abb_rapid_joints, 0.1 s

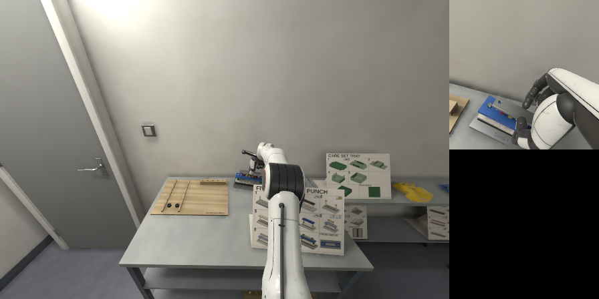R joints 25 42 69 4 38 -10, 810 -278 124, 9 20 -98, 87 -49 -2, 10, tips 26 44 155, 26 86 157, 9 64 89, -15 61 80, -31 59 73. Torso joints 510. Base. Camera 31 130 756, 85 -24 -46, -27 -96 0
MoveAbsJ [25.1,41.6,69.4,3.7,37.8,-10.0], vmax, fine, tool0;
g_MoveTo 10.1;
Set_thumb [25.6,43.7,155.4];
Set_index [26.1,86.0,157.4];
Set_middle [9.5,64.3,89.1];
Set_ring [-14.7,60.9,80.2];
Set_little [-31.2,59.3,72.9];
Set_torso [510.2];
Set_base [0.0,0.0,0.0];

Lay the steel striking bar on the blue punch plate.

MoveAbsJ [25.3,42.6,68.3,4.5,39.0,-11.5], vmax, fine, tool0;
g_MoveTo 0.0;
Set_thumb [27.7,64.7,144.4];
Set_index [28.8,66.7,146.8];
Set_middle [9.5,64.1,89.8];
Set_ring [-14.6,61.0,80.3];
Set_little [-30.5,59.3,72.9];
Set_base [0.0,-0.1,0.0];
